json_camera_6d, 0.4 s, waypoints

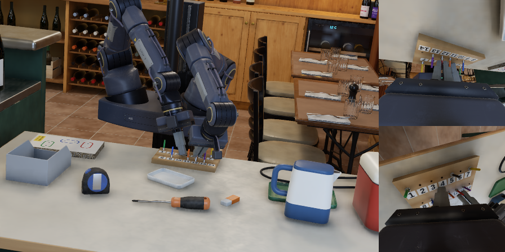R -22 80 1999, 23 97 -4, 93 -23 -29, 0. L 27 82 1956, -29 51 81, -96 -12 -27, 4. Camera 1474, 9 -96 -28
{"right": {"position": [-0.022, 0.080, 1.999], "rotation": [0.291, -0.029, 0.956, 0.930, -0.227, -0.290], "gripper": 0.000}, "left": {"position": [0.027, 0.082, 1.956], "rotation": [0.042, 0.850, -0.525, -0.956, -0.118, -0.267], "gripper": 0.004}}

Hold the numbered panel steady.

{"right": {"position": [-0.023, 0.084, 2.000], "rotation": [0.290, -0.032, 0.957, 0.931, -0.223, -0.290], "gripper": 0.000}, "left": {"position": [0.026, 0.089, 1.956], "rotation": [0.044, 0.845, -0.533, -0.956, -0.120, -0.268], "gripper": 0.000}}
